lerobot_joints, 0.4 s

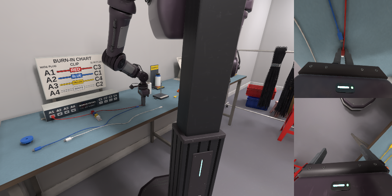R joints -6 -5 36 99 -3 -91 -9, 348 -424 894, 0 0 -100, 42 91 0, 110. L joints 22 15 -42 62 -54 -57 6, 438 112 792, 0 0 -100, 99 16 0, 11. Torso joints 915. Base. Camera -533 278 1230, 91 -18 -37, -20 -98 -1
{"right_j1.pos": -6.1, "right_j2.pos": -4.7, "right_j3.pos": 36.4, "right_j4.pos": 99.0, "right_j5.pos": -3.4, "right_j6.pos": -91.4, "right_j7.pos": -8.6, "right_grip.pos": 100, "left_j1.pos": 22.4, "left_j2.pos": 15.4, "left_j3.pos": -42.4, "left_j4.pos": 61.8, "left_j5.pos": -53.9, "left_j6.pos": -57.3, "left_j7.pos": 5.9, "left_grip.pos": 10, "t1.pos": 915.4, "forward.pos": 0.0, "left.pos": 0.0, "turn_left.pos": 0.0}

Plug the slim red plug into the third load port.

{"right_j1.pos": -6.1, "right_j2.pos": -4.8, "right_j3.pos": 36.4, "right_j4.pos": 99.1, "right_j5.pos": -3.4, "right_j6.pos": -91.4, "right_j7.pos": -8.6, "right_grip.pos": 100, "left_j1.pos": 20.5, "left_j2.pos": 15.2, "left_j3.pos": -36.6, "left_j4.pos": 65.1, "left_j5.pos": -57.4, "left_j6.pos": -61.2, "left_j7.pos": 13.4, "left_grip.pos": 0, "t1.pos": 915.3, "forward.pos": 0.0, "left.pos": 0.0, "turn_left.pos": 0.0}
